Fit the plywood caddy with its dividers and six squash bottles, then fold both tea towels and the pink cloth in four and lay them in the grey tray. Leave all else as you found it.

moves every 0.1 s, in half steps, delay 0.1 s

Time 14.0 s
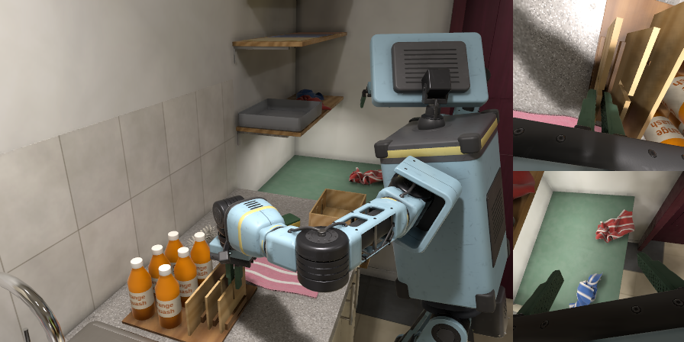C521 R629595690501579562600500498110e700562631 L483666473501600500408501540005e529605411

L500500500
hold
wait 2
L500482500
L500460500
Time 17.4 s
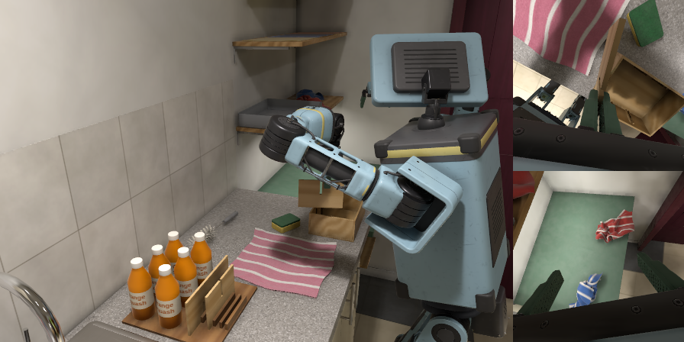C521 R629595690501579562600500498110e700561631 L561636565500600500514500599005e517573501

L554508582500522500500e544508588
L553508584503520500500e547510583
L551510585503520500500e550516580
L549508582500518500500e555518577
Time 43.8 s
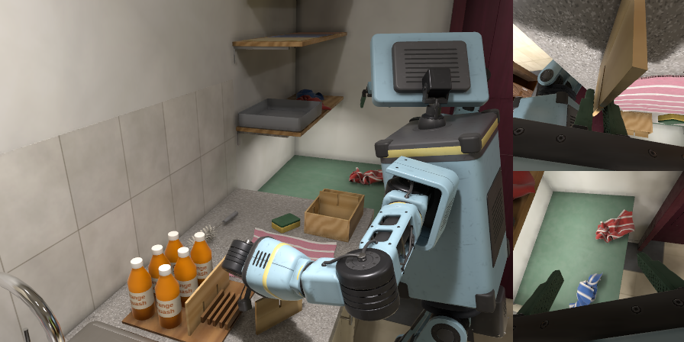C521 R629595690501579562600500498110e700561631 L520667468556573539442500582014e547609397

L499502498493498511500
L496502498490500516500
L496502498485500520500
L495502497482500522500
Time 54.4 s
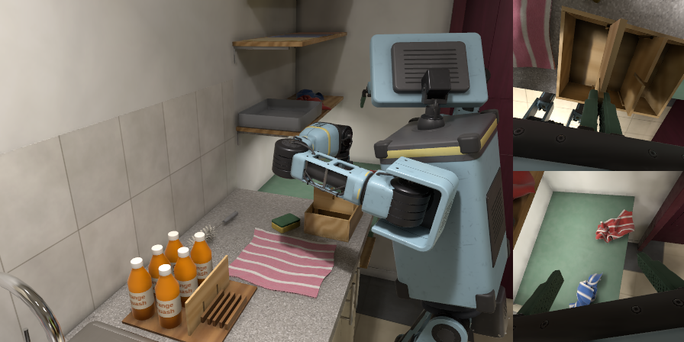C521 R629595690501579562600500498110e700562631 L573652582506600498545500590005e522595522

L500504500
hold
hold
hold
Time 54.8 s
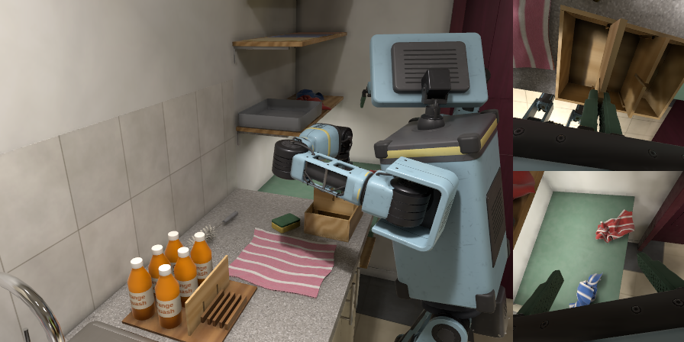C521 R629595690501579562600500498110e700562631 L573652582506600498545499590005e522596522

L500506500
L500512500
L500520500
L500526500
L499532498
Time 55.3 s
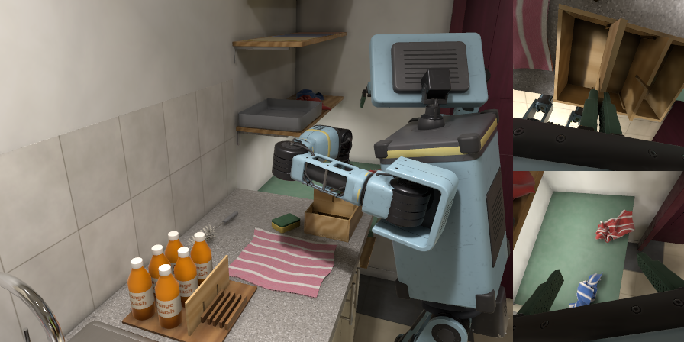C521 R629595690501579562600500498110e700562631 L573656582506600498544499590005e522598522

L500534500
L500534500
L500532500
L500528500
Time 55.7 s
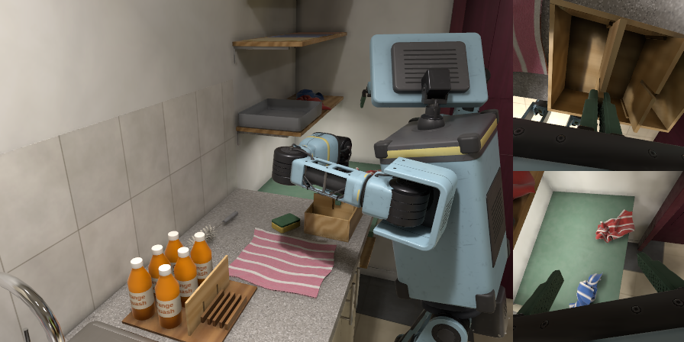C521 R629595690501579562600500498110e700562631 L573663582506600498545499590005e522602522

L500524500
L499518498
L499512498
hold
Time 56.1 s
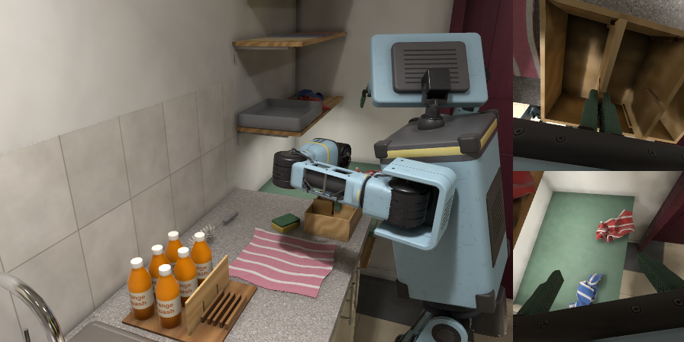C521 R629595690501579562600500498110e700562631 L573667582506600498545499590005e522604522

hold
L500504500500500500517
L500500500
hold
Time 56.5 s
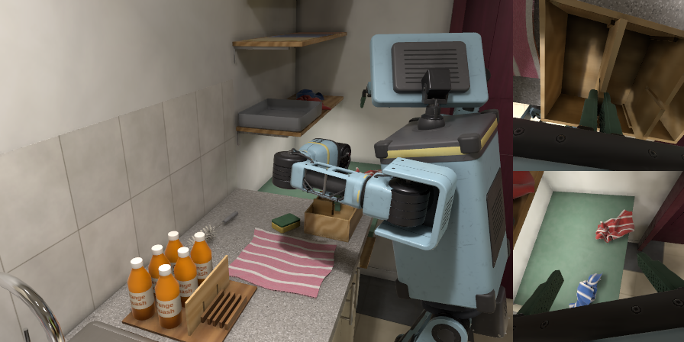C521 R629595690501579562600500498110e700562632 L573667582506600498545499590019e522604522

hold
hold
hold
hold
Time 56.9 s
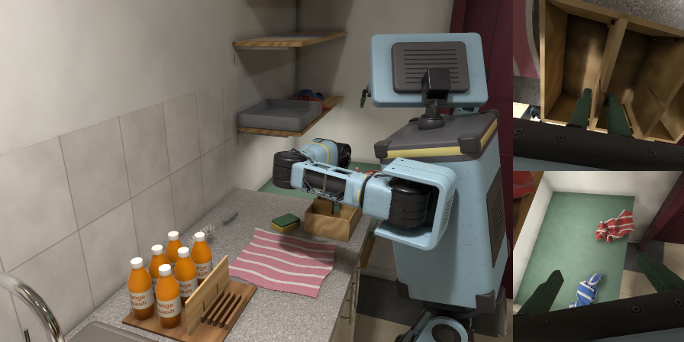C521 R629595690501579562600500498110e700562631 L573667582506600498545499590022e522604522

L500484500
L500466500
L499448498
L500438497500498500500
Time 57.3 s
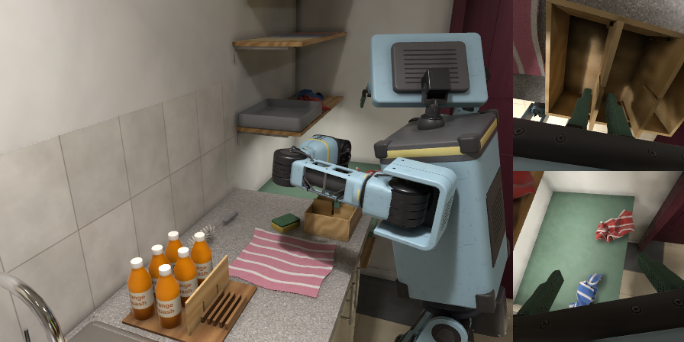C521 R629595690501579562600500498110e700562631 L573660582506600498545499590022e522600522

L498438491500490503500
L497448484500482503500
L496458480501476504500
L495466478501472504500
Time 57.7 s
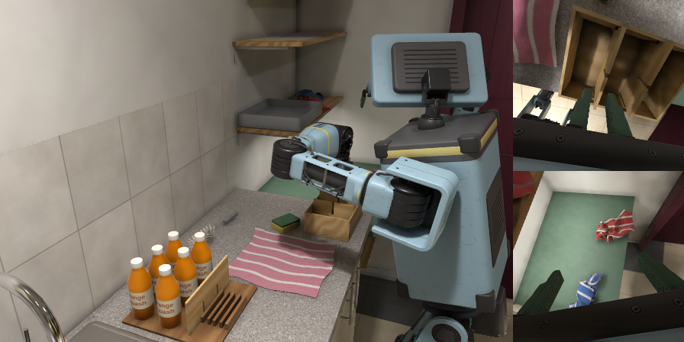C521 R629595690501579562600500498110e700562631 L572649579504600499534500594022e521593519

L494472479499474506500e495468484
L496476483501480504500
L497482487500486503500
L498488491500490503500
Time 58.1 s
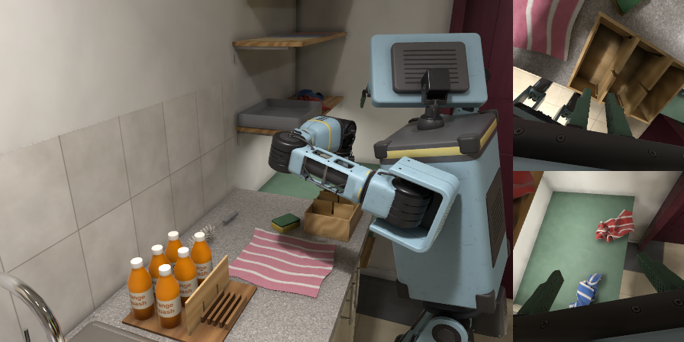C521 R629595690501579562600500498110e700562632 L571644575501600500518500598022e520588516

L499494496
hold
hold
L487500487500494500500
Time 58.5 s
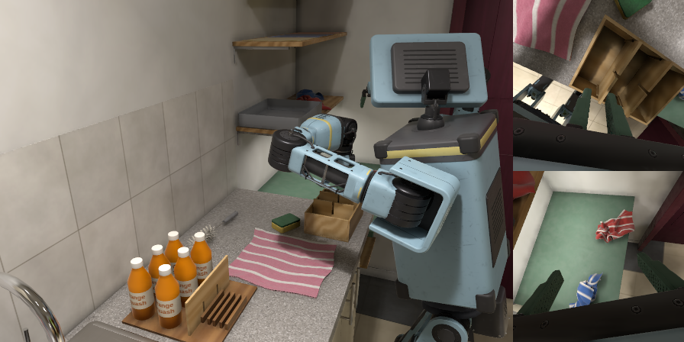C521 R629595690501579562600500498110e700562631 L571643575500600500516500599022e520587516

L473498473500488500500
L457496457500484500500
L447496445500480500500
L438496437500476500500
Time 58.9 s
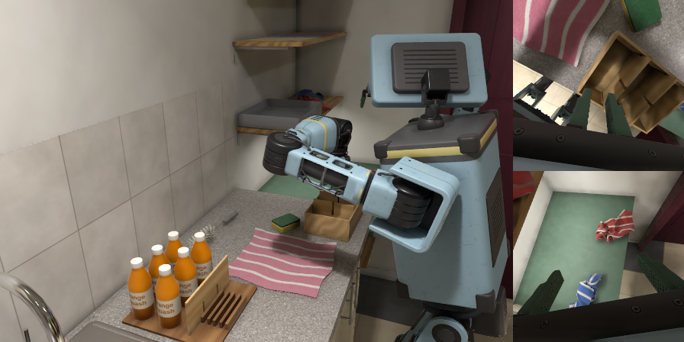C521 R629595690501579562600500498110e700562632 L562642566500600500505500600022e514587506

L436496434499472498500
L433496433499472498500
L433496433500474500500e477496402
L432496432500474500500
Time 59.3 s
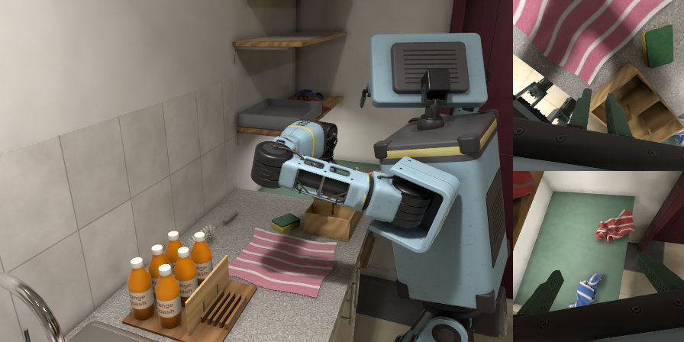C521 R629595690501579562600500498110e700562631 L548641552500600500485500599022e507588486

L433494431500472500500
L433496431498472501500
L433494433498474501500
L433494433500474500500
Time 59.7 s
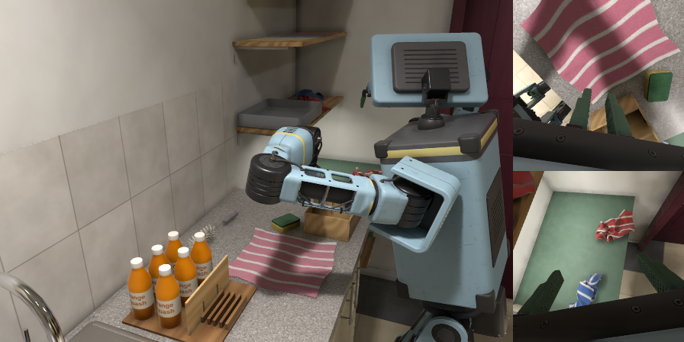C521 R629595690501579562600500498110e700562631 L533640538500600500465500594022e506589465

L432494432500472500500
L433496431500472500500e516508415
L434496432499474498500e519506422
L433496433497474500500
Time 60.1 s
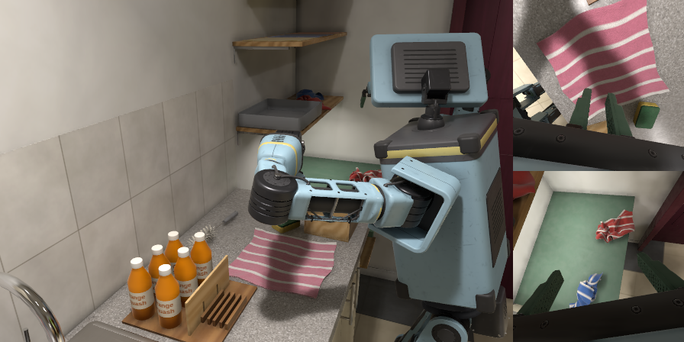C521 R629595690501579562600500498110e700562632 L519639523501600500447500585022e508592446

L433494433498472501500
L432496432500472500500
L433496431500474500500
L433496431498474501500
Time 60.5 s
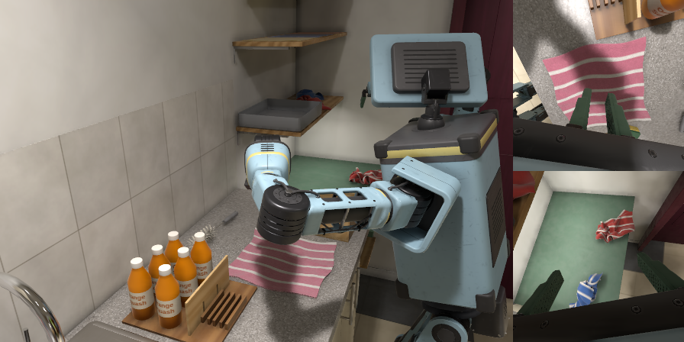C521 R629595690501579562600500498110e700562632 L504638509501600500431500572022e514596432

L433496433498472501500
L433496433500472500500
L433496433500474500500e520504468
L433500433498476501500e518502472
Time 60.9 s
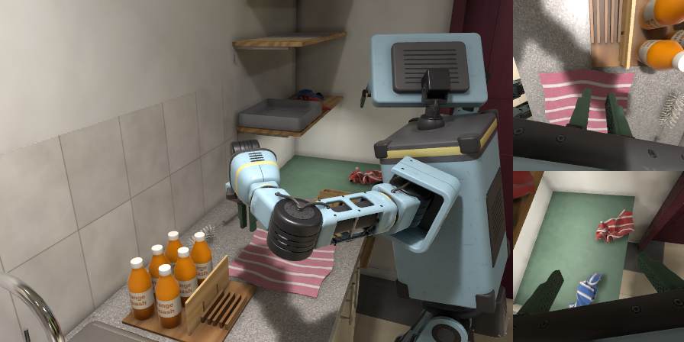C521 R629595690501579562600500498110e700562632 L489637494501600500417500556022e518598424

L433508433498478501500
L433518433500482500500
L433524436500486500500
L435534439498486501500
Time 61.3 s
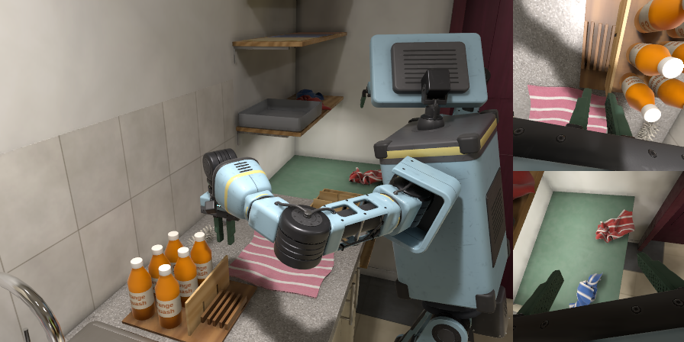C521 R629595690501579562600500498110e700562631 L474640480501600500410501544022e521600420

L441542447500488503500
L460550463
L478556479498498501500
L491548492
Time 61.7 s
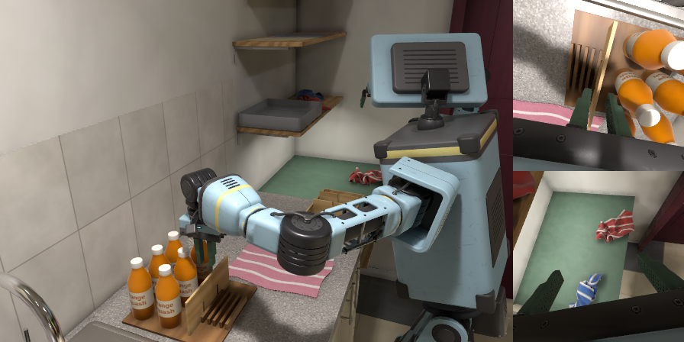C521 R629595690501579562600500498110e700562631 L465651472500600500408500539022e521602419

L499534498
L501516502
hold
hold
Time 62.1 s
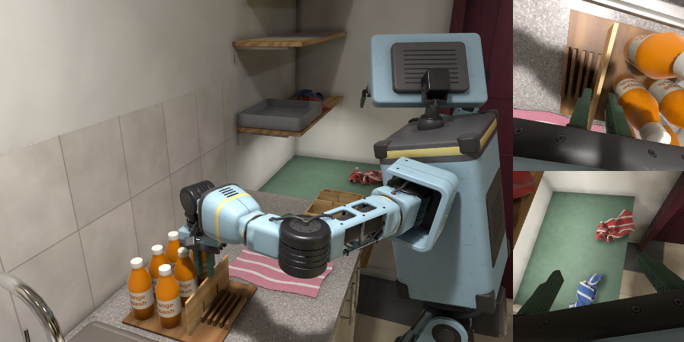C521 R629595690501579562600500498110e700562631 L465655472500600500408500539022e521603419

hold
L500508500
L500518500
L500526500
L500528500
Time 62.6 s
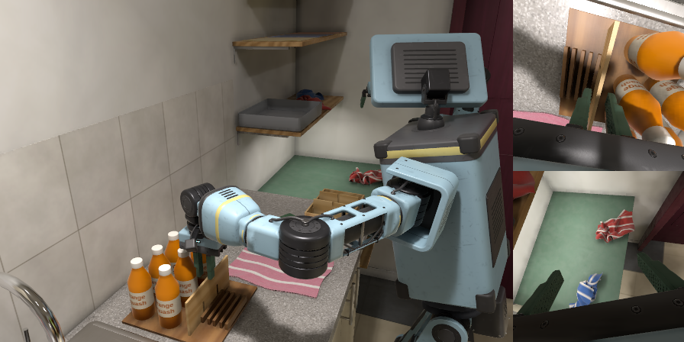C521 R629595690501579562600500498110e700562632 L465659472500600500408500539022e521604419

L500530500
L500530500
L500526500
L500518500
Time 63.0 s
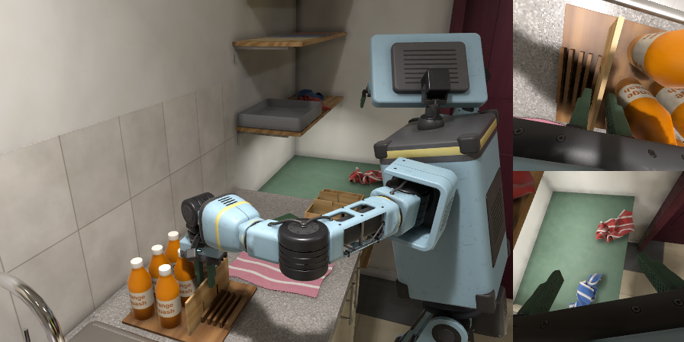C521 R629595690501579562600500498110e700562632 L465665472500600500408500539022e521605419

L500510500
hold
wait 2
L500498500500500500478
hold
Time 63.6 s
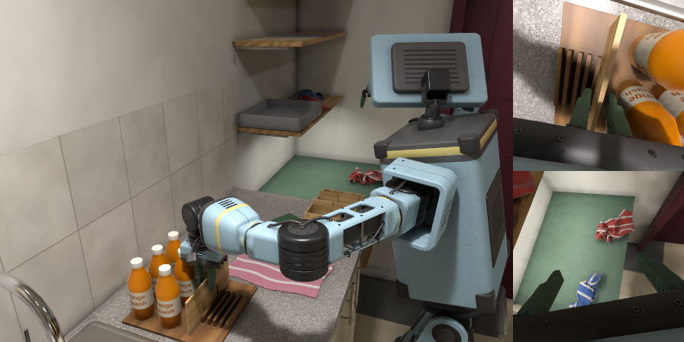C521 R629595690501579562600500498110e700562631 L465666472500600500408500539022e521605419

hold
hold
hold
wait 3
L500482500
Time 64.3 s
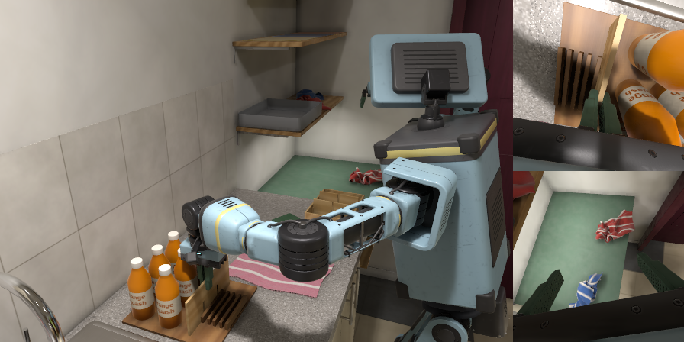C521 R629595690501579562600500498110e700562631 L465666472500600500408500539005e521605419

L500460500
L500438500e502482499
L501422502e500476503
L504408502
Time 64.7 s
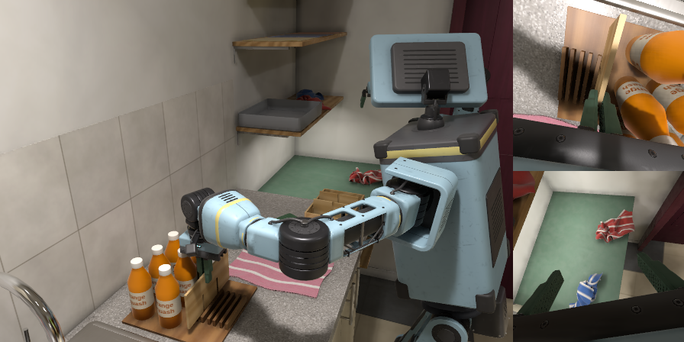C521 R629595690501579562600500498110e700562631 L465656472500600500408500539005e521602419

L512408506502500499500
L538424515
L564442528
L577464543
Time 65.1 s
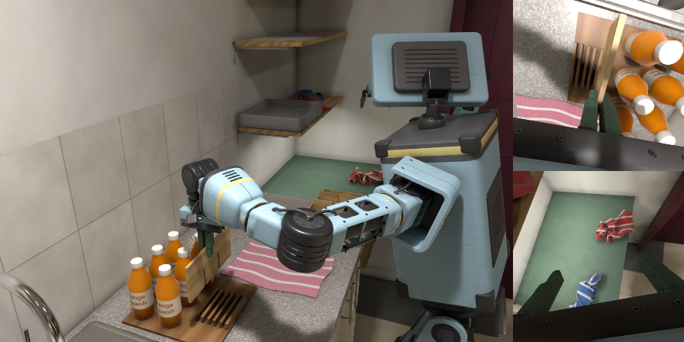C521 R629595690501579562600500498110e700561631 L470638474500600500408500539005e522599418

L577480556499502498500
L573492567
L571498574
L569500575
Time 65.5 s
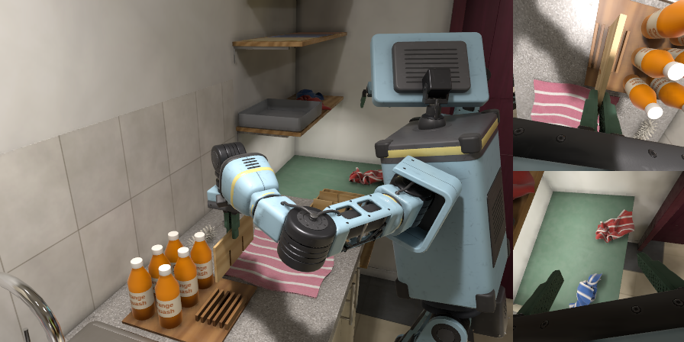C521 R629595690501579562600500498110e700561631 L486634486500600500408500540005e521598421

L569502575502502499500e478484533
L569502575e478478536
L568500574
L566500575500502500500
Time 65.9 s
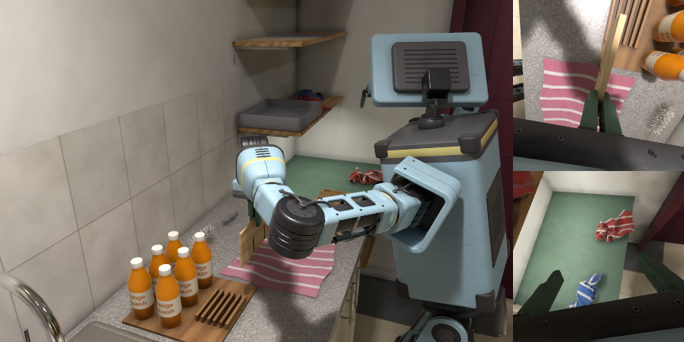C521 R629595690501579562600500498110e700562631 L502635502500600500409500541005e516595429

L566502575
L568500574
L568500574e476476571
L568500574e478476577
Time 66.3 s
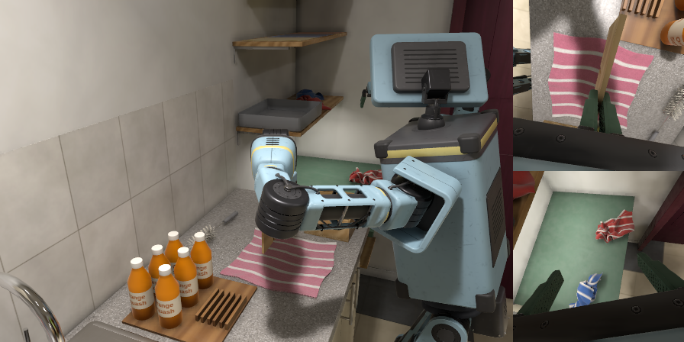C521 R629595690501579562600500498110e700561631 L516635518500600500409500542005e510590443

L568500574500502500500e481476585
L568502574e485478589
L566500575502502499500e492476592
L566500575
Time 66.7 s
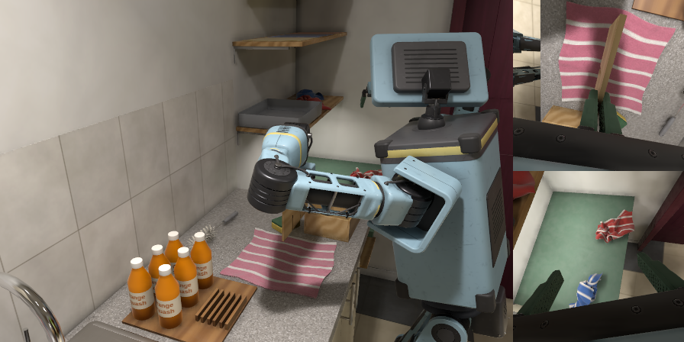C521 R629595690501579562600500498110e700561631 L531635533500600499409500542005e507585463

L568500574
L569502572500502500500
L568500574
L568500574e523482598
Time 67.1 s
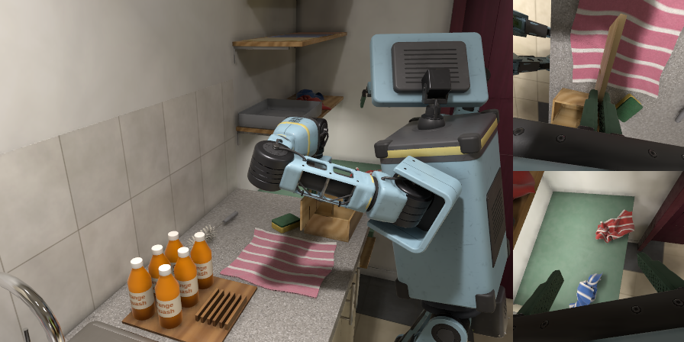C521 R629595690501579562600500498110e700561631 L546635549500600499410500544005e509582485

L566500575e529480593
L565502576503502500500
L562504579
L556510581
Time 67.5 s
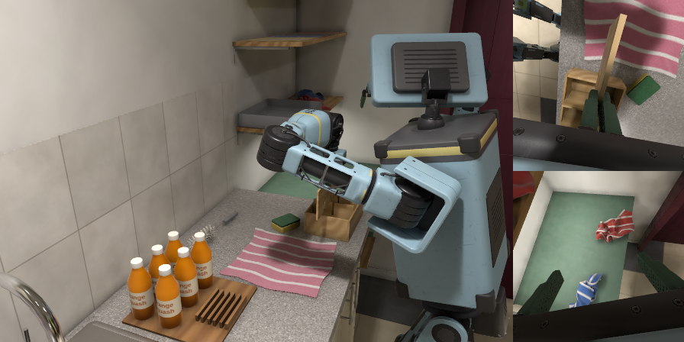C521 R629595690501579562600500498110e700562631 L561636565500600500410500544005e516579505

L550512583
L542512574
L535510562
L525508547501502502500
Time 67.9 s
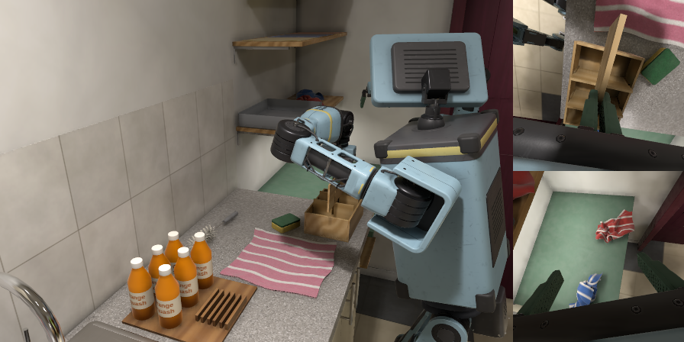C521 R629595690501579562600500498110e700562631 L571638582500600500410500544005e525581521

L517506530
L507502515
L501500504
hold
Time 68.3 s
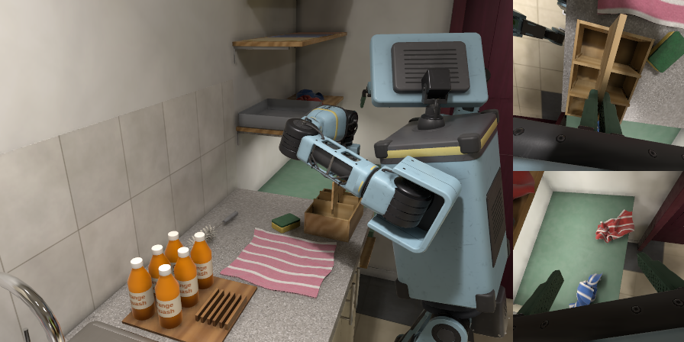C521 R629595690501579562600500498110e700562631 L574639587500600500411500545005e529582525

hold
L498500501
L495500504
L489502506499498498500
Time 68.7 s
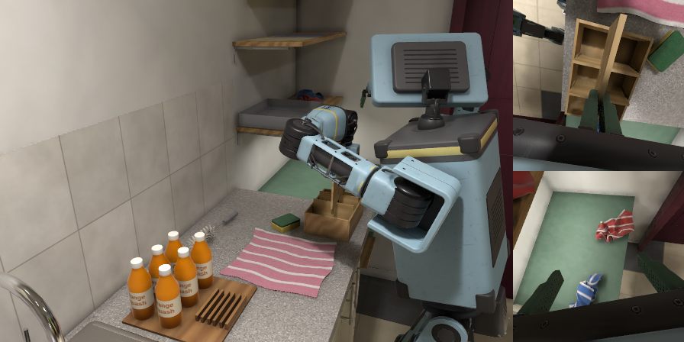C521 R629595690501579562600500498110e700562631 L574639588500600500411500545005e529582525

L488502507
L489502509500498500500
L491502508
L494504505
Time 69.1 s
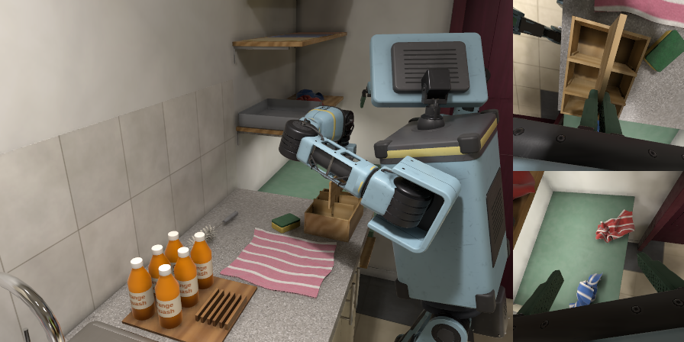C521 R629595690501579562600500498110e700562631 L572640589500600500410500544005e528583525

L497504503
hold
L500502500
hold
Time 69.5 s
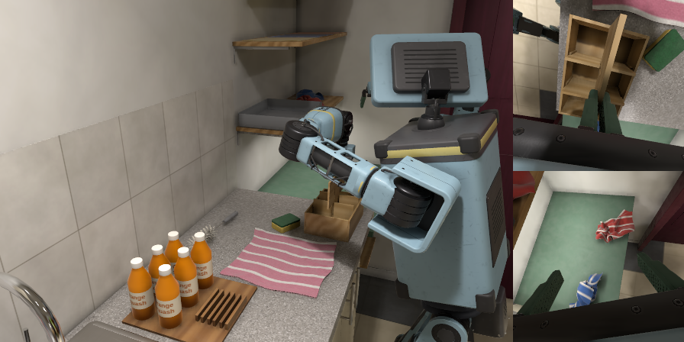C521 R629595690501579562600500498110e700562631 L571641590500600500410500544005e528583525

hold
L500502500
L498504501
L498510501
L500514500
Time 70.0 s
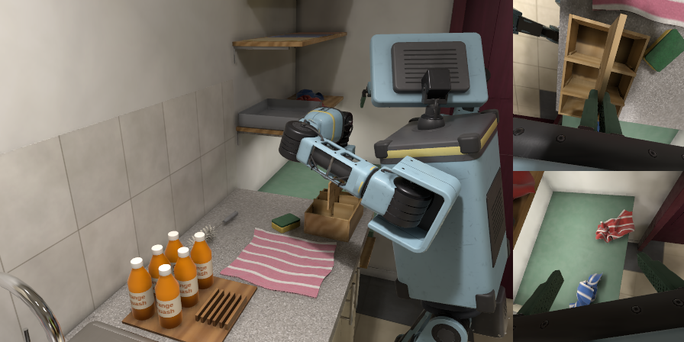C521 R629595690501579562600500498110e700562631 L571641590500600500410500544005e528584525

L500518500
L500518500
L500514500
L500510500
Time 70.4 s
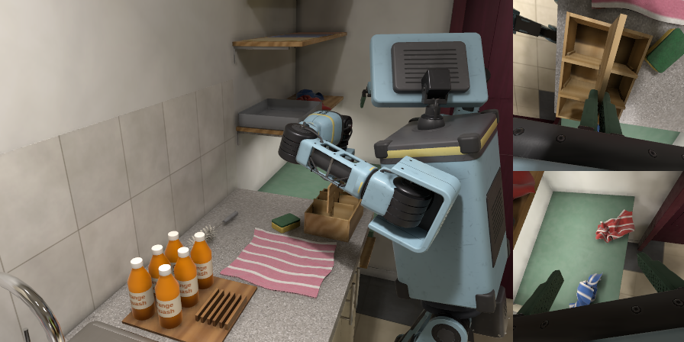C521 R629595690501579562600500498110e700562631 L571645590500600500410500544005e528586525

hold
hold
hold
L500504500
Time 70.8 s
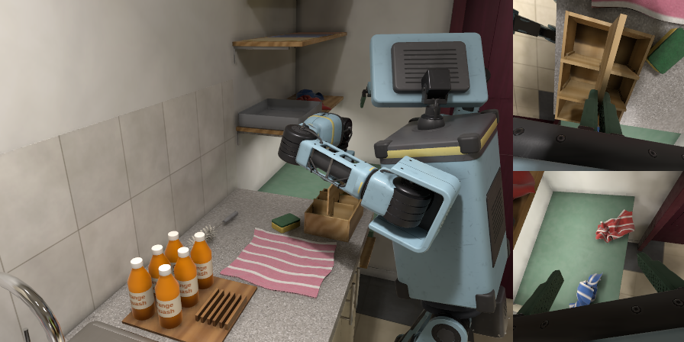C521 R629595690501579562600500498110e700562631 L571646590500600500410500544005e528586526

L500508500
L500510500
L500508500
L500508500
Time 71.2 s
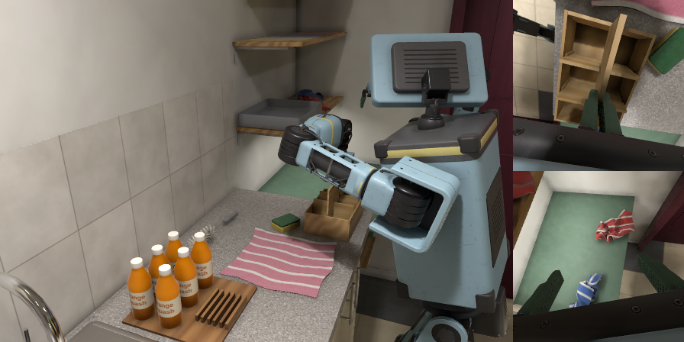C521 R629595690501579562600500498110e700562631 L571648590500600500410500544005e528587526

L502508499
hold
hold
hold
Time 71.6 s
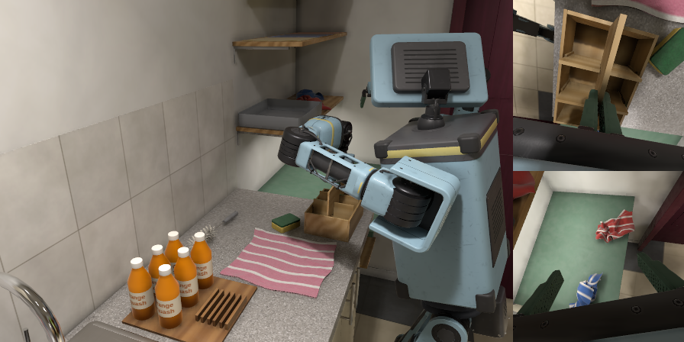C521 R629595690501579562600500498110e700562631 L571649590500600500410500544005e528588526

L498506501
L498512501
L500516500
L500516500
L500516500
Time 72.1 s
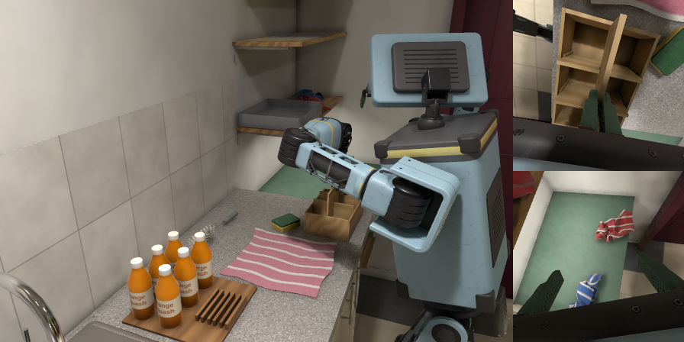C521 R629595690501579562600500498110e700562631 L571652590500600500410500544005e527589526

L500512500
L500510500
L500508500
L500508500
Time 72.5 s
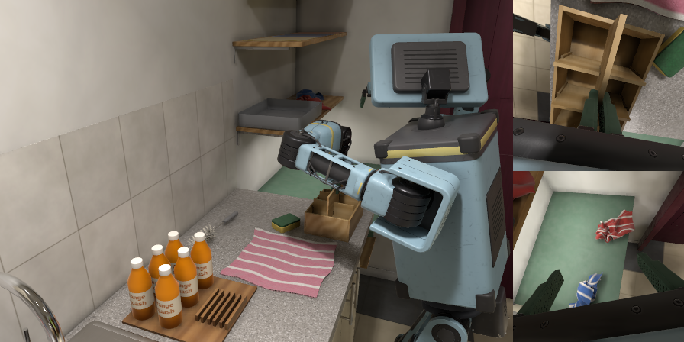C521 R629595690501579562600500498110e700562631 L571654590500600500410500544005e527591526

L500508500
L500506500
hold
hold
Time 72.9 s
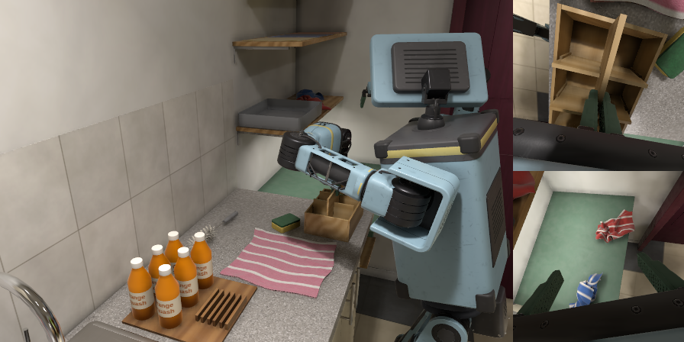C521 R629595690501579562600500498110e700562631 L571656590500600500410500544005e527591526

L500506500
L500514500
L500522500
L500528500e501508502
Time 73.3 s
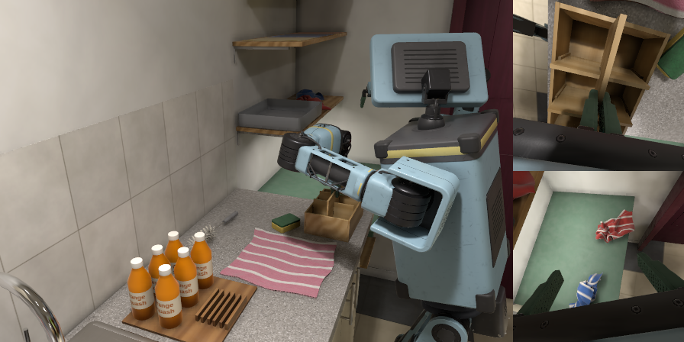C521 R629595690501579562600500498110e700562631 L571659590500600500410500544005e527593527

L500530500
L500528500
L500526500
L500522500
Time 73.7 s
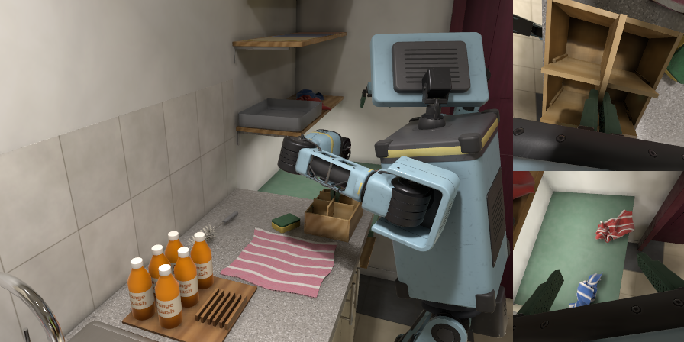C521 R629595690501579562600500498110e700561631 L571665590500600500410500544005e527595527

L500518500
L500512500
L500510500
hold
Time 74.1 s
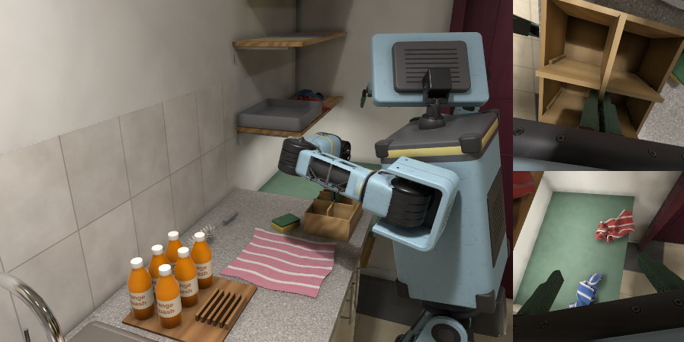C521 R629595690501579562600500498110e700561631 L571666590500600500410500544005e528596528

hold
L500506500500500500517
L500502500
hold
hold
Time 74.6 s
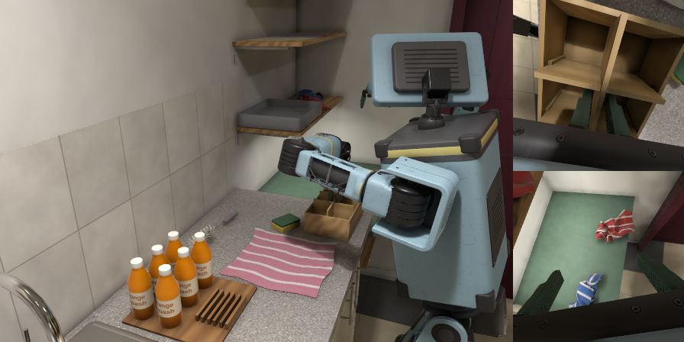C521 R629595690501579562600500498110e700561631 L571667590500600500410500544022e527596528

L499498498
hold
hold
hold
